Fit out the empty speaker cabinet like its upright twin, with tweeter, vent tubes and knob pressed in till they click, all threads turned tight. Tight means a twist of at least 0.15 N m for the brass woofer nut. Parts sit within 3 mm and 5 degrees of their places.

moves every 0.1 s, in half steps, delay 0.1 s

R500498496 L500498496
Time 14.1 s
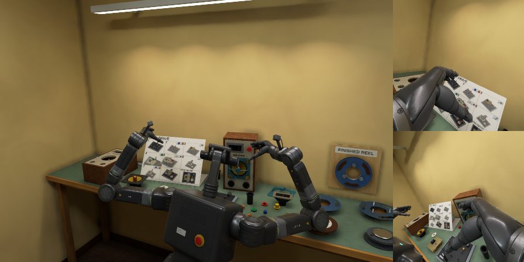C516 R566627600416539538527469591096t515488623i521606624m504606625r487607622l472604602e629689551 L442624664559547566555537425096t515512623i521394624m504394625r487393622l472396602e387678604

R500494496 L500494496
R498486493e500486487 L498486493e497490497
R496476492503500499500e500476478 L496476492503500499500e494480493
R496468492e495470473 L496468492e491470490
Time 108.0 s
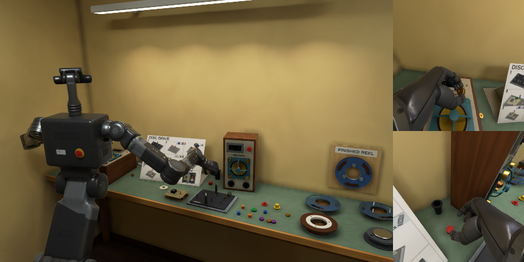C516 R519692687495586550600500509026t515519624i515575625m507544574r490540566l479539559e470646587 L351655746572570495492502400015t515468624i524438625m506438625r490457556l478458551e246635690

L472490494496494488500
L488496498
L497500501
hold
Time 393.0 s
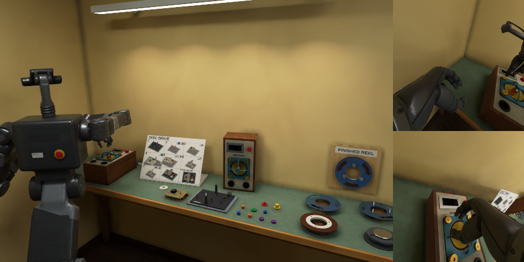C516 R338664750500600500582499557032t515523624i524570625m507570625r490540566l479540559e388604702 L279658711564571530542500409029t515475624i524432625m506431626r490460566l479461560e231676620

R493500474500462500500
R492498476500462500500
R490500475500462500500
R492500476500462500500e531490492
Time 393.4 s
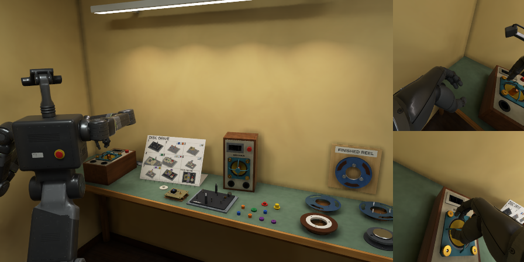C516 R336665745500600500563500578032t515523624i524570625m507570625r490540566l479540559e394604701 L279658711564571530542500409029t515475624i524432625m506431626r490460566l479461560e231676620

R492500476500462500500
R492500476500462500500e531502490
R491500473500462500500e529508490
R491500473500462500500
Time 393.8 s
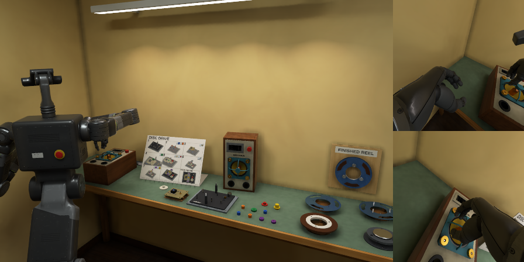C516 R334665739500600500535500594032t515523624i524570625m507570625r490540566l479540559e402603698 L279658711564571530542500409029t515475624i524432625m506431626r490460566l479461560e231676620

R492500476500464500500
R492502476500464500500
R490500475500462500500
R492500476500464500500
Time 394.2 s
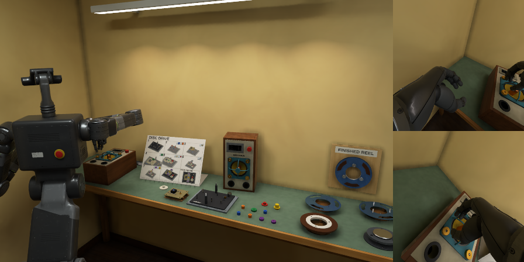C516 R332666735500600500512500599032t515523624i524570625m507570625r490540566l479540559e406603697 L279658711564571530542500409029t515475624i524432625m506431626r490460566l479461560e231676620

R493502478499466502500
R495514485499478502500e515502493
R499524491500488500500e505504498
R500518496e500506500
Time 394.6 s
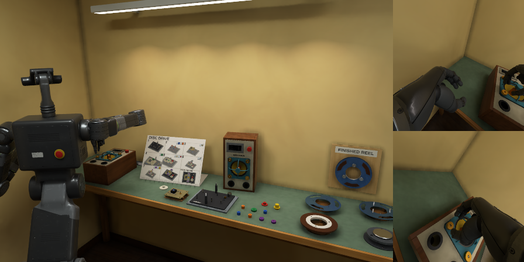C516 R330667731500600500489500599032t515523624i524570625m507570625r490540566l479540559e411604695 L279658711564571530542500409029t515475624i524432625m506431626r490460566l479461560e231676620

hold
hold
hold
R503510499500490500500t500501500i500499500m500499500
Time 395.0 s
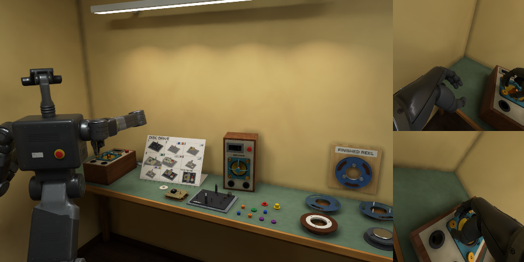C516 R330669730500600500487500599032t515523624i524570625m507570625r490540566l479540559e411604695 L279658711564571530542500409029t515475624i524432625m506431626r490460566l479461560e231676620

R503520499500482500500t501503500
R504522500500480500500t500501500i500499500m500499500
R502516501500476500500t500503500i500499500m500499500
R502508501500448500500t501508498i499496499m500496499r500501498l500500499
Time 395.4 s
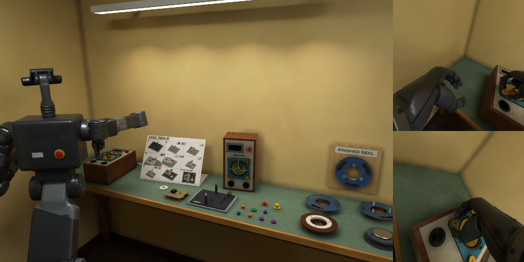C516 R330674730500600500472500596029t515525624i524569625m507569625r490540566l479540559e414606693 L279658711564571530542500409029t515475624i524432625m506431626r490460566l479461560e231676620

R501504498500416500500t500501500i499500500m500499500r500500501l500499500e535466481
R504498500500414500500t500498501i500500501r500500501
R502494501499428502500m500502501l500500501
R500496500499440502500
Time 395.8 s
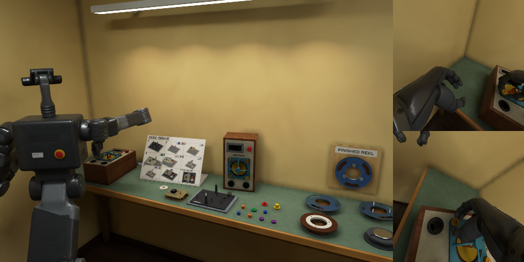C516 R331675730501600499429501570026t515527624i523569626m507567625r490540566l479539559e419601691 L279658711564571530542500409029t515475624i524432625m506431626r490460566l479461560e231676620

R502496501502444501500t500499500
R501498503502444501500
R499498502502442501500
R500498500500442500500e500554500
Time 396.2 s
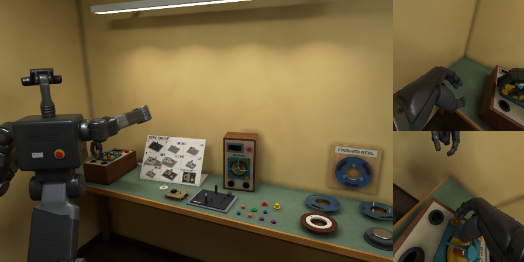C516 R331674731500600500407500536028t515525624i524568626m507568625r490540566l479539560e419598690 L279658711564571530542500409029t515475624i524432625m506431626r490460566l479461560e231676620

R501498498500440500500e493572502
R501500498501424498500e474584507
R499500497501406498500
R500500500500396500500
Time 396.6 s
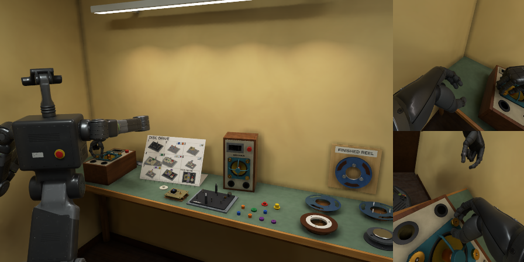C516 R331674731501600500403500477028t515525624i524568626m507568625r490540566l479539560e413614692 L279658711564571530542500409029t515475624i524432625m506431626r490460566l479461560e231676620

R497498501500390500500
R498498499501386498500e392498539
R498498499501390498500t500502500i500496500m500498500e387482535
R500498500501424498500t500505500i500493500m500495500
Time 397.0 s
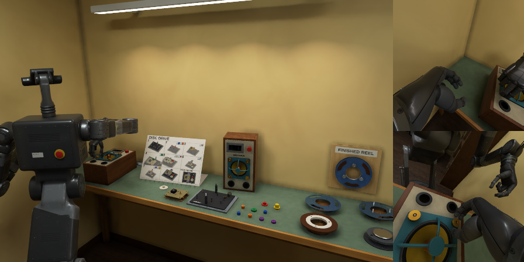C516 R331674731499600500441499419028t515525624i524568626m507568625r490540566l479539560e398616698 L279659711564571530542500409029t515475624i524432625m506431626r490460566l479461560e231676620

R501500498501468498500t500505500i500493499m500495500
R505504498t500505500i500494499m500495500
Rt500504500i500498500m500495500
R503502499503502499500t501503499i499497499m500498499
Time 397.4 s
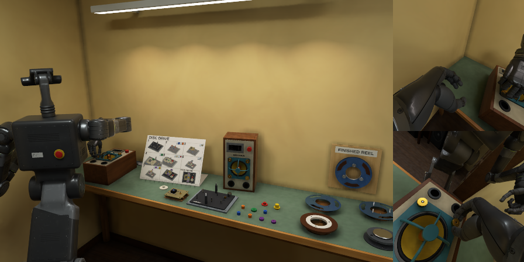C516 R330675731500600499462499407018t515530625i524562626m507563626r490540566l479539560e387615701 L279658711564571530542500409029t515475624i524432625m506431626r490460566l479461560e231676620

R502500501503506499500t501509497i499494498m500497498r500500497l500500498
R502500501500540500500t502515495i498491497m499494497l501500497
R503500499500584500500t502513496r500500497e584502480
R505500498502608501500t502513496r500500497l501501497
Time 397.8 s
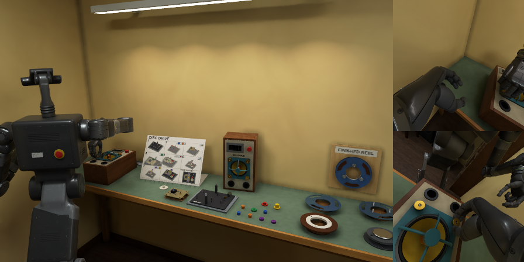C516 R330675731501600500437500422015t515532624i524562626m506562625r490540564l479539557e396615699 L279658711564571530542500409029t515475624i524432625m506431626r490460566l479461560e231676620

R505498498501614503500r500500497e610492462
R503498499501610503500i499491497r500500497l500500498
R503498499499602502500r500500497l500500498e574466468
R501498498501590503500e551442478
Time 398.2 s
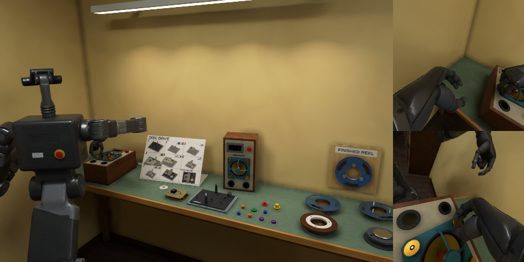C516 R331675731501600500402501481015t515532624i524562625m506562625r490540561l479540555e412614693 L279658711564571530542500409029t515475624i524432625m506431626r490460566l479461560e231676620

R501498498502572501500r500501497l500501498e522424493
R501498498500560500500e504420500
R501498498500556500500t502510497i498492498m500495498l500501498 Le500500500
R501498496499554502500t502508498i498493498m500496498r499501499
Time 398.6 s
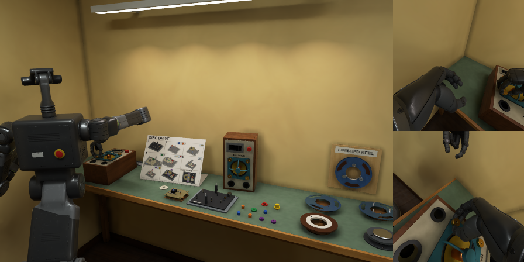C516 R331675731501600500405501532015t515532624i524562625m506562625r490541558l479541552e418600691 L279658711564571530542500409029t515475624i524432625m506431626r490460566l479461560e231676620

R501498496499554502500l500501499
R501498496500554500500i499493498r499501499
R501498498500556500500t502510497i499492497m500495498r500501499
R501498498498562499500t503512496i499491497m500494497
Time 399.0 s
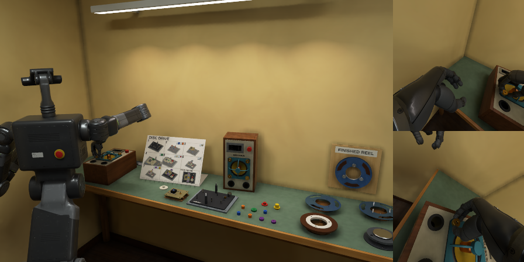C516 R331675730500600500425500566016t514531624i524562626m506562625r490542557l478542551e418595691 L279658711564571530542500409029t515475624i524432625m506431626r490460566l479461560e231676620

R499498497498580499500t503513496r500501499
R499498497500600500500e457536524
R499498497500612500500
R498498499500616500500e416526537
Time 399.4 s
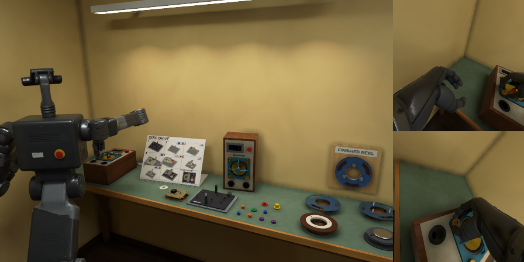C516 R331675730499600499487500599015t514532624i524561625m506562624r490543556l478542551e410604695 L279658711564571530542500409029t515475624i524432625m506431626r490460566l479461560e231676620

R498498499501616498500
R499498497501610498500e404528528
R499496497499570497500
R501496498499528497500
